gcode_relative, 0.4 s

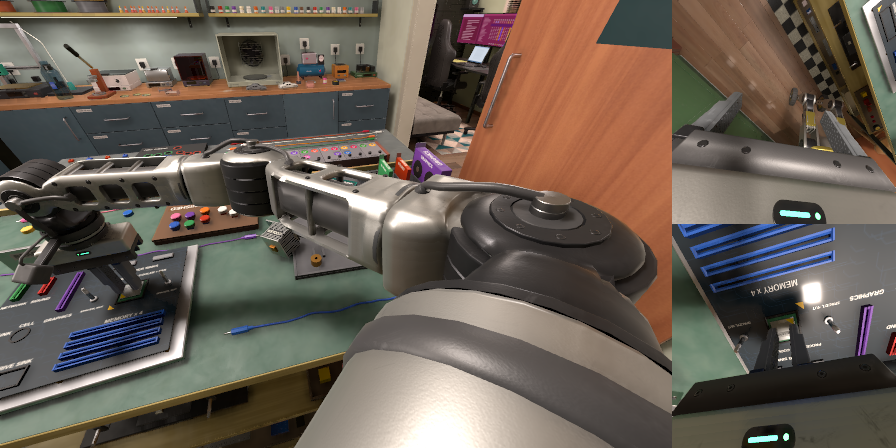R 573 -75 54, 0 0 -100, 60 80 0, 16. L 381 385 317, 0 0 -100, 0 -100 0, 110. Base. Head -55 40. Camera 89 -70 437, 44 -63 -64, -82 -57 0

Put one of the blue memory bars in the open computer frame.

T1 G91 G1 X-24.6 Y-27.9 Z36.4 A-0.1 B-0.1 C-5.4 S19.4
